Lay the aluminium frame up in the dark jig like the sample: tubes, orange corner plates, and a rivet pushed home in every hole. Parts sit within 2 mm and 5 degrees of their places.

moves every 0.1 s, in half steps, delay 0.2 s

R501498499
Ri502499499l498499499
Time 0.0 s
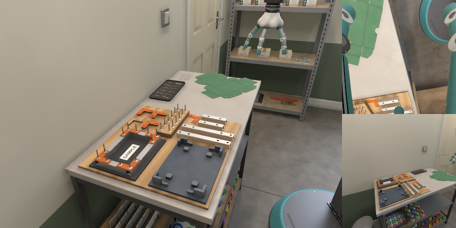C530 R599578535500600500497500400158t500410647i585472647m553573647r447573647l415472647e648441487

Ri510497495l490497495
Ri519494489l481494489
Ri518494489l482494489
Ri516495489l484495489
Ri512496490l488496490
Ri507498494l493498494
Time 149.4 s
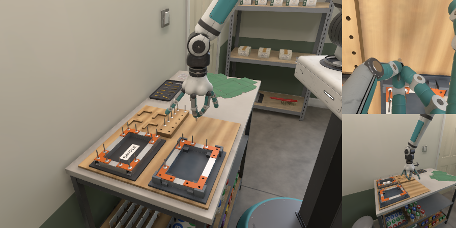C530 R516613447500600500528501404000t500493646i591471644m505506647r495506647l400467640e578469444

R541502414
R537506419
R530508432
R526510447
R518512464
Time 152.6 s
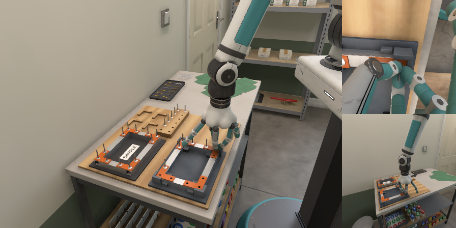C530 R528624418500600500528500404000t500492646i589471645m505506646r495506647l400467640e575472429

Rt500499500m500501500r499501500
Rm501501500
R503494503t500497500i503499499m502503500r498503500l498500499
R503482503t500496500m503504500r498504500
R501466501i509497496m502503500r497504500l496499497
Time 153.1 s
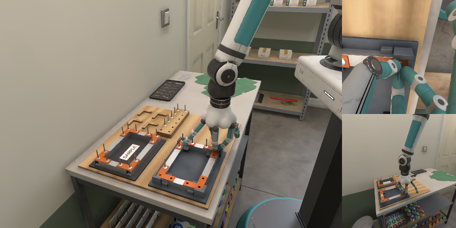C530 R528624418500600500528500404003t500490646i589471645m506508647r493507647l400467640e575472429

R501446504i513496492r499503499l493497494
R499430510i513496492
R491430536i512496491
R481444563i510497492
R473468585i508497494l496499497
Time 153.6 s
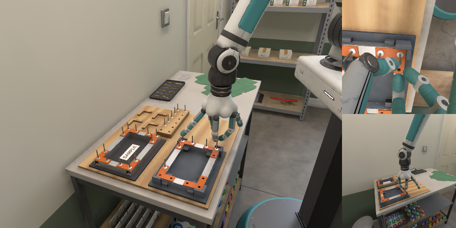C530 R527611420499600500528500404011t500487646i603467637m508511647r492511646l395466636e586464433

R471490597
R469498601l496499497
R469500601l496499496
R469498601i501500499l496499496
R469498601
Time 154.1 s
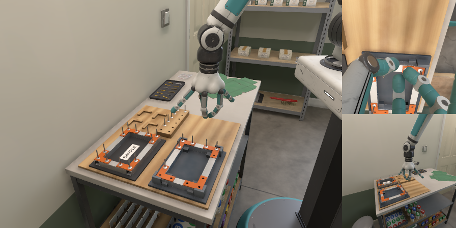C530 R519606444500600499528499404011t500487646i611464631m508511647r491511646l391465633e584465444

R469498601i502499498l498499498
R469500601
R468506600
R472518595i501500499
R476540580l496499496
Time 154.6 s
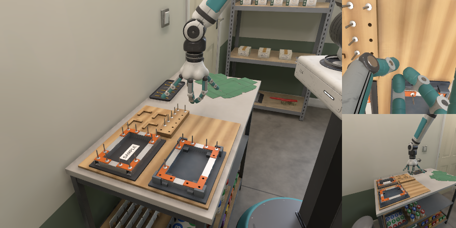C530 R511606471500600499528499404011t500487646i612463630m508511647r491511646l392465634e578470456

R481562560
R489570534
R499564513i502499498l494498494
R501548501
R501530499
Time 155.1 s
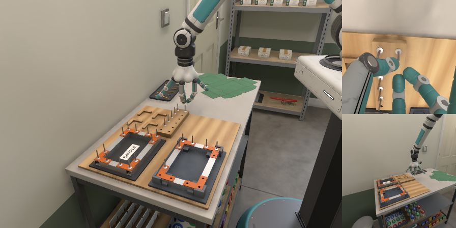C530 R505620488500600499528499404011t500487646i611464631m508511647r491511646l392465634e567482465

R503514497i501500499l496499496
hold
Rl496499496
R501498501
Rt500501501m498499500r501499501l497499497
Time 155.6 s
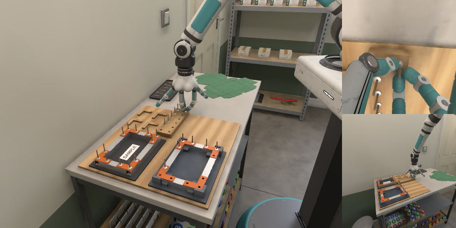C530 R505626488500600500528500404011t500487646i611464631m508511647r491511646l390464632e565484466

Rt500504501m496496500r503497501
Rr503496500
Rt500506500m497495500r504495500
Rt500506499m495494501r505494501
Rr506494501
Rt500503497i501500499m497496496r503497496l498499498
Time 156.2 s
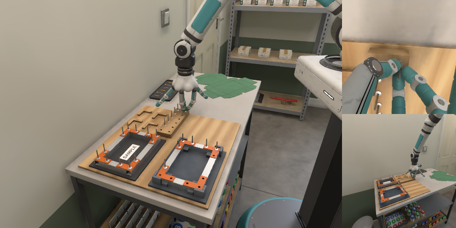C530 R505626488500600500528500404003t500492647i611464631m506507648r493508648l390464632e565484466

Rt500506495i498501502m495493492r504494492l501500501
R501498501t500507495i494502505l504501504
R501488501i493502506m496495495r503495495l506502505
R503476500i493502506l507502505
R503462497i494502505l506502505
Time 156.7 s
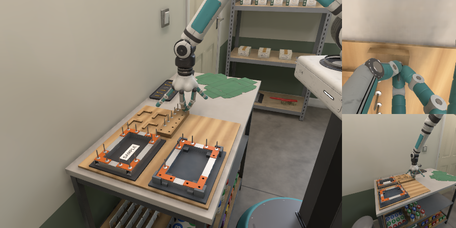C530 R505626488500600500528500404000t500493646i607465634m505506647r495507646l393465634e566484466

R500450494m495494496l506502504
R497438483l506502504
R494432463l504501502
R487436438m495493495l504501502
R483448417l504501502
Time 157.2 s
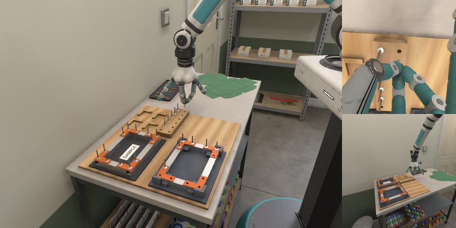C530 R505613485499600500528500404000t500493646i600468640m505506647r494507647l402468641e572476461

R481466404l505502503
R478480399
R477492397
R477496397
R480498397
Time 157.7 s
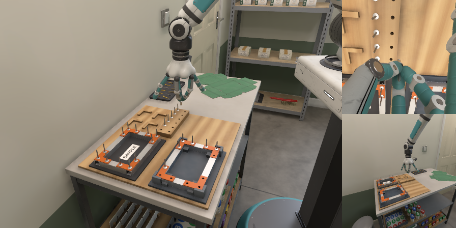C530 R500604464500600500528500404000t500493646i599468641m505506647r494507647l407470644e574472451

R480498397
R478498399
R478498399
R478498399
R480500400
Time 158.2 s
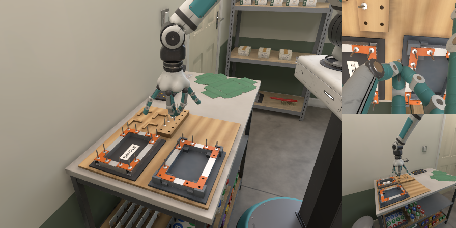C530 R492603432500600501528501404000t500493646i599468641m505506647r494507647l408470644e570475436

R478502399
R478508399
R480518403
R481528413
R485540432
